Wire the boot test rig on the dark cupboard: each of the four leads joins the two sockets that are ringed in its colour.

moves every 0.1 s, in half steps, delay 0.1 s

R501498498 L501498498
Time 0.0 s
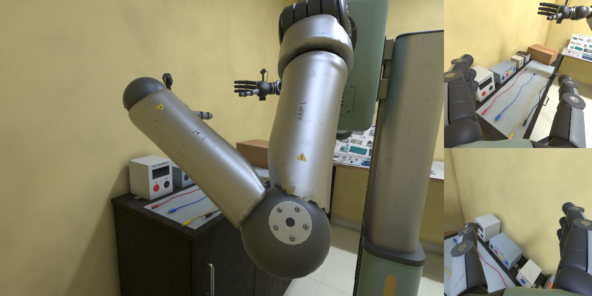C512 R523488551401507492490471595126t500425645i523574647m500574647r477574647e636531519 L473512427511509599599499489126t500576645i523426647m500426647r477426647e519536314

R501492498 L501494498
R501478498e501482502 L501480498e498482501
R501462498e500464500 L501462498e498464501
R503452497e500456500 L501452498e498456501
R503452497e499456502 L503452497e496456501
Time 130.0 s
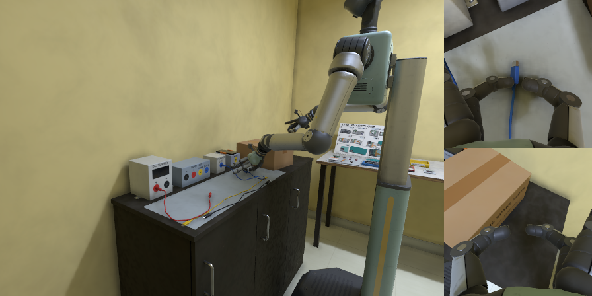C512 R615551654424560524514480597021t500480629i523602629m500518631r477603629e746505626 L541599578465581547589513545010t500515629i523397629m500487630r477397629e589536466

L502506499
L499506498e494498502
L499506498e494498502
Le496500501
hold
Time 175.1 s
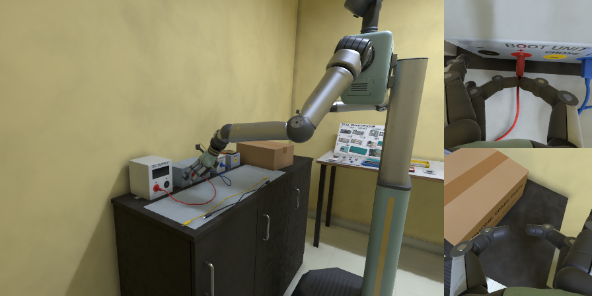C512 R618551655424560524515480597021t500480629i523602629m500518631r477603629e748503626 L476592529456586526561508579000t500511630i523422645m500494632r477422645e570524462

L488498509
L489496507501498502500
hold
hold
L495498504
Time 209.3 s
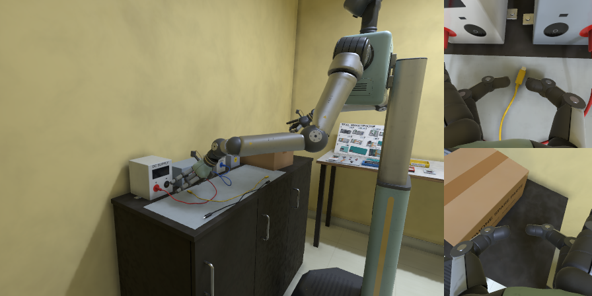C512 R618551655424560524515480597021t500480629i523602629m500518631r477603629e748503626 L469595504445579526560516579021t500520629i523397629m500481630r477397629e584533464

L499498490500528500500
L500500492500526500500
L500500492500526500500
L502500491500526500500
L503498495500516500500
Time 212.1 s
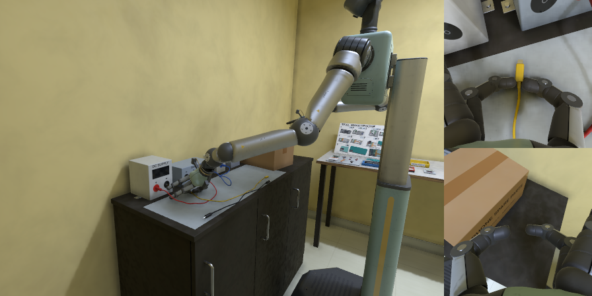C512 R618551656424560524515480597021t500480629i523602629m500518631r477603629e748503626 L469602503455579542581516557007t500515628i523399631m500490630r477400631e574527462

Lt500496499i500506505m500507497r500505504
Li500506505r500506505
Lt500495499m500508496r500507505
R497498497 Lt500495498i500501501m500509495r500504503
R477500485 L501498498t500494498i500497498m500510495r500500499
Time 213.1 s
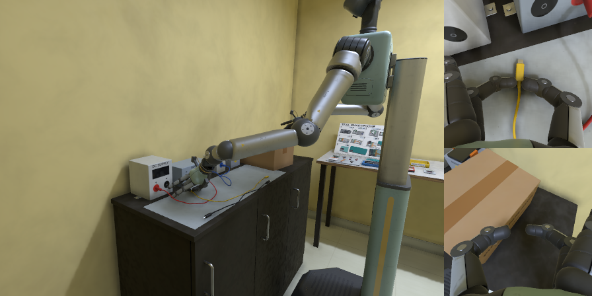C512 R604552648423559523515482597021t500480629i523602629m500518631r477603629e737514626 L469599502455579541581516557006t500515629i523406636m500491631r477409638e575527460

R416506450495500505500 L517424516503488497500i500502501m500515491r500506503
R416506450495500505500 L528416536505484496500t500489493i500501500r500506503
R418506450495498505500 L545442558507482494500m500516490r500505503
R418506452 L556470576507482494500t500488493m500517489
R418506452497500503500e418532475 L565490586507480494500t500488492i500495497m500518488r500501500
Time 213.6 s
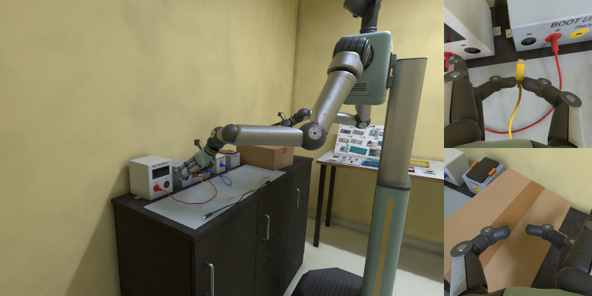C512 R580554634420557520515486598021t500480629i523602629m500518631r477603629e715530619 L475582509453579538573511567006t500515629i523414642m500491631r477418643e582531461

R420506451495500505500e421526476 L564500588507480494500t500489493m500516490r500501500
R436504462e437518480 L548520586505482495500i500496497r500502501
R452502469 L531538583505484495500i500499499
R477500484 L508548560503488497500r500502501
L492548538502494499500i500504502r500502501
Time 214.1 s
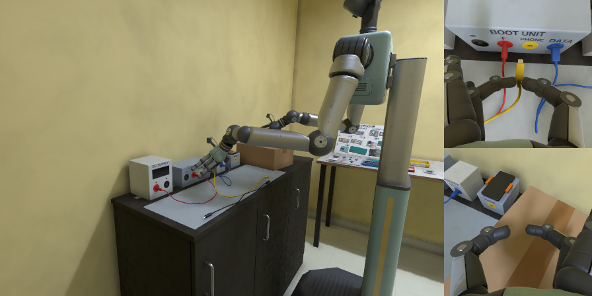C512 R560555624419555519515489598021t500480629i523602629m500518631r477603629e697537613 L488585532451581533561504579006t500514629i523411640m500491631r477420644e593538471

L490528515t500488492m500518488
Lt500486490i500505503m500521485
Li500505503m500520486r500501500
Lt500489493i500505502m500516490r500502501
Li500502501r500501500
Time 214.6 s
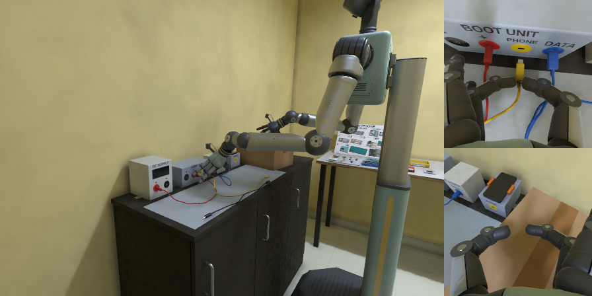C512 R559555623419555519515489598021t500480629i523602629m500518631r477603629e696537613 L487592537450580533558503581006t500514629i523416643m500491631r477422645e592538473

Li500502501
Li500502501r500499500
L502498501
L502498501
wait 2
L495496504
L489494507498500501500
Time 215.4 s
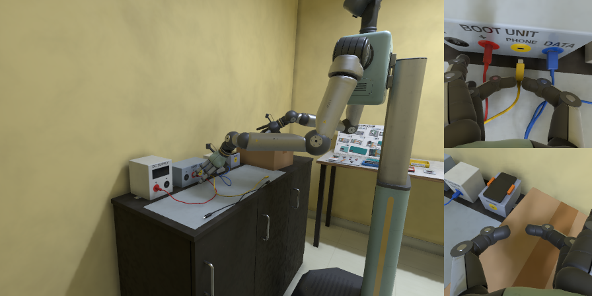C512 R559555623419555519515489598021t500480629i523602629m500518631r477603629e696537613 L487592537450580533559503581006t500514629i523421645m500491631r477422645e592538473

L488494508498502501500
L489494507498502501500
L495496504
hold
L502496499500500500500
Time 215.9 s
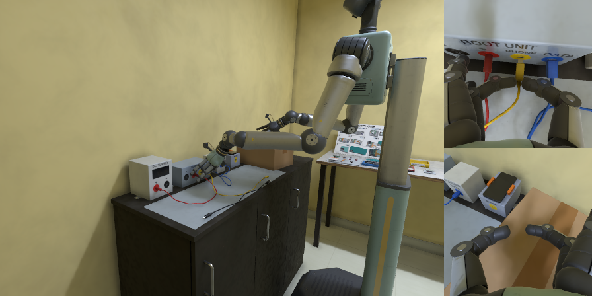C512 R559555623419555519515489598021t500480629i523602629m500518631r477603629e696537613 L484591539451581532559504580006t500514629i523421645m500491631r477422645e588537475

hold
hold
L500496500498500501500
L501496502
L499496502499500502500
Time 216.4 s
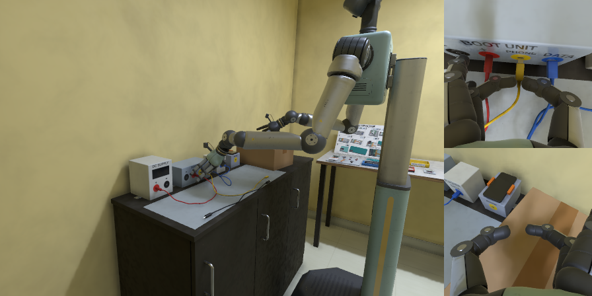C512 R559555623419555519515489598021t500480629i523602629m500518631r477603629e696537613 L484591539451581532559505580006t500514629i523421645m500491631r477422645e588537476

L497498503
L495498504
L495496505t500488491i500501500m500517489
R500500500 L495496505t500486490m500521486
Lt500484488m500524483
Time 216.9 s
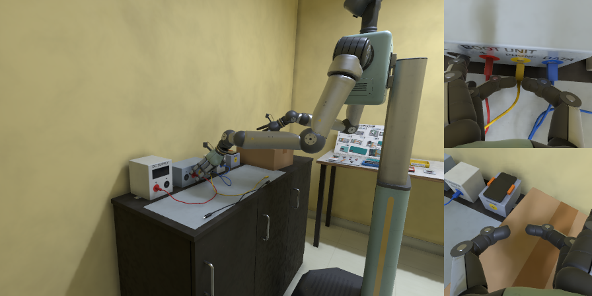C512 R559555623419555519515489598021t500480629i523602629m500518631r477603629e696537613 L483591540450581531559506580006t500514629i523422645m500490631r477422645e587537476

Lt500482487m500526480
Lt500481485m500529477
Lt500479483m500531473
L497498505499498502500
L498498507495496504500
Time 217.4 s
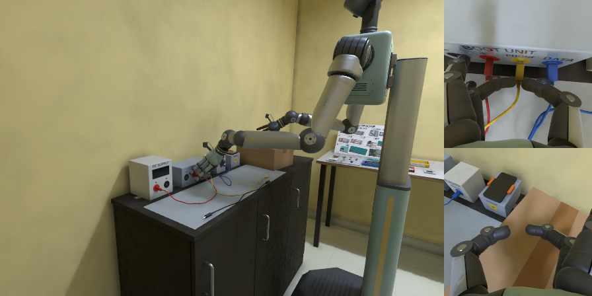C512 R559555623419555519515489598021t500480629i523602629m500518631r477603629e696537613 L483591540450581531559506580006t500514629i523422645m500490631r477422645e587537476

L498498507493494506500
L498498507493494506500
L498500507495496505500
L497498505497498503500
L497498505
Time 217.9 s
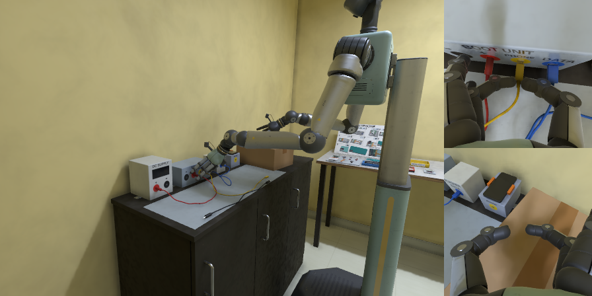C512 R559555623419555519515489598021t500480629i523602629m500518631r477603629e696537613 L483591540446580524555513582006t500514629i523422645m500490631r477422645e587536475

hold
hold
L495498505501500502500
L495498505499500502500
L494498508
L494498508499500502500
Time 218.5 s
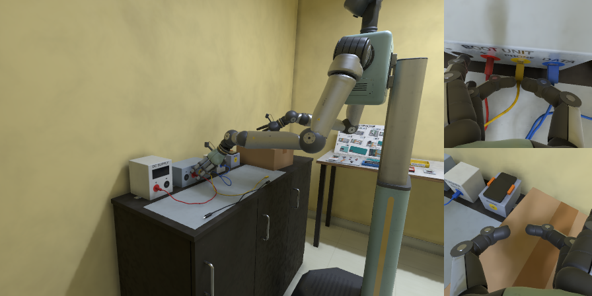C512 R559555623419555519515489598021t500480629i523602629m500518631r477603629e696537613 L483591540445580523555514582006t500514629i523422645m500490631r477422645e587536474

hold
hold
hold
L501498502t500484489m500526480
L502496501t500494497m500510495
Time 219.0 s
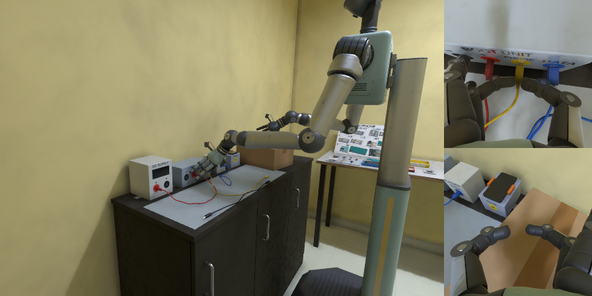C512 R559555623419555519515489598021t500480629i523602629m500518631r477603629e696537613 L482591541444580522555515582006t500513628i523422645m500489632r477422645e586536474

Lt500501500m500501500e495498495
L502498499m500499500
L503500497505502496500t500501500
L507500494511502495500t500502500m500498500
L510500491513502494500t500504500i500491495m500496499r500491495
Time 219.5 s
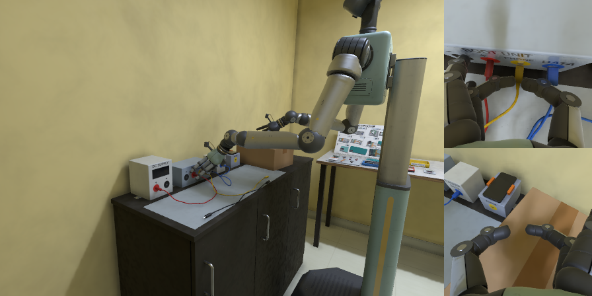C512 R559555623419555519515489598021t500480629i523602629m500518631r477603629e696537613 L482591541445580524555514582007t500514628i523422645m500489632r477422645e586536474

L508500492511502495500t500506501i500484491m500493499r500486492
L505498495i500483490r500483490
L504500499502500499500t500502500i500485490m500497499r500487491
L502498499t500501500i500490493r500489492
Li500494495r500493494
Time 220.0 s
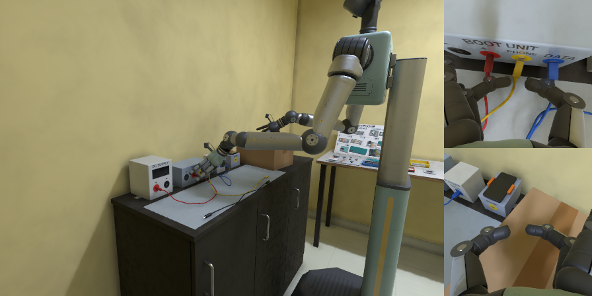C512 R559555623419555519515489598021t500480629i523602629m500518631r477603629e696537613 L484591539448580531556505582019t500519629i523404635m500483631r477405636e589537474

Lr500495496
Li500498498
Lr500497497
Li500497497r500498498
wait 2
L501504498
L499510496502502499500
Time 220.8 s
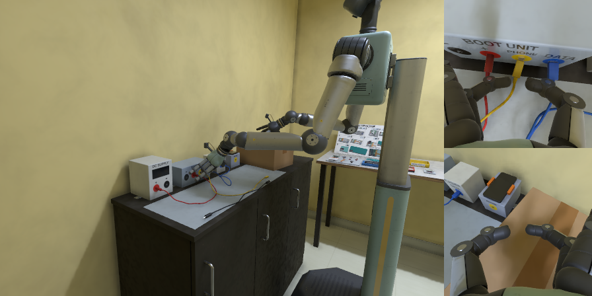C512 R559555623419555519515489598021t500480629i523602629m500518631r477603629e696537613 L483592539448580531556505582019t500520629i523400631m500483631r477399631e589537474

L499512498
L498508501502502499500
L500506500
hold
hold
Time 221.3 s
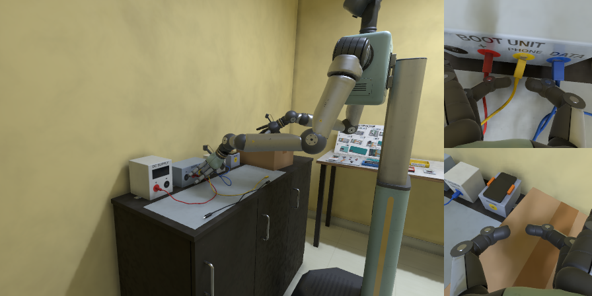C512 R559555623419555519515489598021t500480629i523602629m500518631r477603629e696537613 L483594539449580532558504582019t500520629i523400631m500483630r477399631e588537475

Lt500497500i500498498m500503500
L502498501t500495500m500505500
hold
Lt500496500m500505500
Lt500497500i500497497m500505500
Lt500497500m500505500
